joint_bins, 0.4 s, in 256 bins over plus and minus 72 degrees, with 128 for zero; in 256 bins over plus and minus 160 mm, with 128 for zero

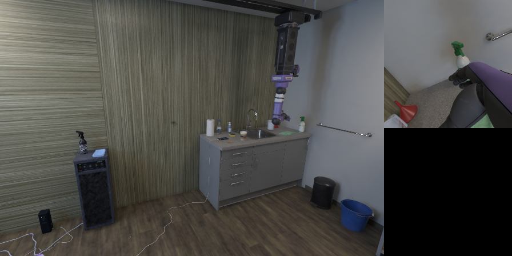R joints -26 -16 116 -2 -31 74, 415 253 235, 34 83 -44, 93 -38 -1, 93, tips 15 -10 121, 21 103 119, 4 105 123, -13 106 119, -28 102 98. Torso joints 523. Base. Camera -1920 -1733 772, 38 89 -24, 92 -39 0

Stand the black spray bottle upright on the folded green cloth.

128 128 128 128 128 128 255 128 128 128 128 128 128 128 128 128 128 128 128 128 128 128 128 78 128 128
